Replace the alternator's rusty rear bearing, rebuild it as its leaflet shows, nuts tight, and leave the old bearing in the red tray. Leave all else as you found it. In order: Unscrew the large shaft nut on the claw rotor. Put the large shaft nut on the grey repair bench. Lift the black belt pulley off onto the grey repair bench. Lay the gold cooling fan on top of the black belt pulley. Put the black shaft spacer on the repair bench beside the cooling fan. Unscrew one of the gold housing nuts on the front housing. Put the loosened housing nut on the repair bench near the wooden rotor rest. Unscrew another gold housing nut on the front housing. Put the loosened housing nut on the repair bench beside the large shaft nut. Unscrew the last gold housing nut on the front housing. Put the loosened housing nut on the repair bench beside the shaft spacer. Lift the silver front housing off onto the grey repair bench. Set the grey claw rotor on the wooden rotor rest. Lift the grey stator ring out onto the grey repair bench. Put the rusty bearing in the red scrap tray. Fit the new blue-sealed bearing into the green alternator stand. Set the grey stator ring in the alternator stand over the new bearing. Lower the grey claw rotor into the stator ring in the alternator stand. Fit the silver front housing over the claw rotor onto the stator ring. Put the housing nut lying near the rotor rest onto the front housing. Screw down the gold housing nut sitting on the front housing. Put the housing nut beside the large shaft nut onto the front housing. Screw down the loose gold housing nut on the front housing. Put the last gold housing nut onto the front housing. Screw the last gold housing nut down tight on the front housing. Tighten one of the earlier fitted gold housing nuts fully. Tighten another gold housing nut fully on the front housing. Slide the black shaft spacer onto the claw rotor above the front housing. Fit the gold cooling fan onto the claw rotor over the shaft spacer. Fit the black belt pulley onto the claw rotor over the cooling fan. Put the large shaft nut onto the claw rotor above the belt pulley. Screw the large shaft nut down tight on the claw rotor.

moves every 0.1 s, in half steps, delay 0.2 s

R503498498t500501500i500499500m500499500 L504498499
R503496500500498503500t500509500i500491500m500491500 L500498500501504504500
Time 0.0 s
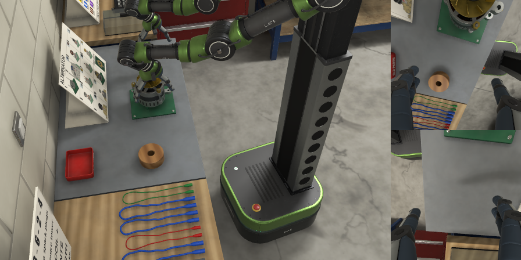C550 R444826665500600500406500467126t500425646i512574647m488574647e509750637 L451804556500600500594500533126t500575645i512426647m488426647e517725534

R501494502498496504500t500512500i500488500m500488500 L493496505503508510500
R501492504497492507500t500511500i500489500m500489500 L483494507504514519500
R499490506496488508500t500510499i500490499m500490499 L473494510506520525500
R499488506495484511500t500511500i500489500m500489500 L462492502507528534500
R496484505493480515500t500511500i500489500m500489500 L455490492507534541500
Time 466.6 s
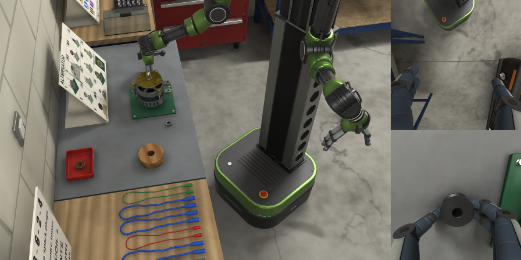C550 R436857644500600497524497403042t500471644i512530646m488530646e517760634 L623798480500600500600500505126t500575645i512426647m488426647e605761563

R502460499500498500500
R503438498
R506414491
R504392482500498500500
R507380468500496500500
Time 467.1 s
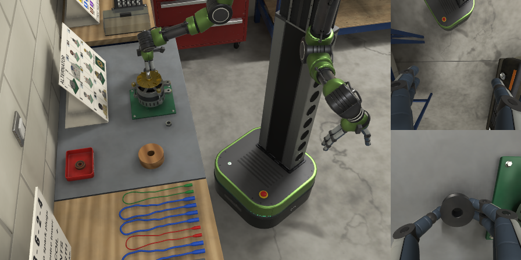C550 R436848643500600497525497403042t500471644i512530646m488530646e521761634 L623798480500600500600500505126t500575645i512426647m488426647e605761563

R506376454500496500500
R509380440500494500500
R508386428500492500500
R510396414499490498500
R512406403499490498500
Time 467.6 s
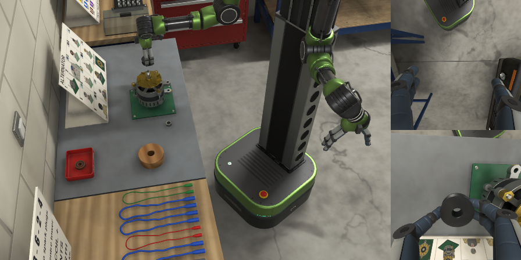C550 R437823633500600498529498404041t500471644i512529646m488530646e527762634 L623798480500600500600500505126t500575645i512426647m488426647e605761563

R512420393499490498500
R513434388500488500500
R513452388500488500500
R511472399499488498500
R510494421499492498500
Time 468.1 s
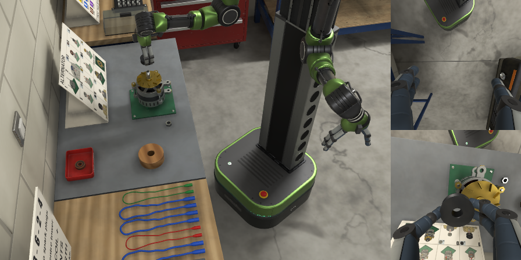C550 R440807611500600498536498407041t500471644i512529646m488530646e525762630 L623798480500600500600500505126t500575645i512426647m488426647e605761563

R507512451
R504516475
R503512493
R502504499
hold
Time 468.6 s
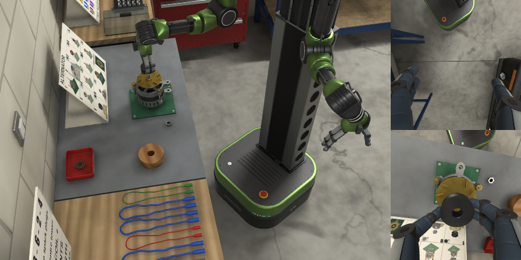C550 R441808600501600498540498408041t500471644i512529646m488530646e522761628 L623798480500600500600500505126t500575645i512426647m488426647e605761563

hold
hold
R504500502
R504504502
R505508504
R504512502
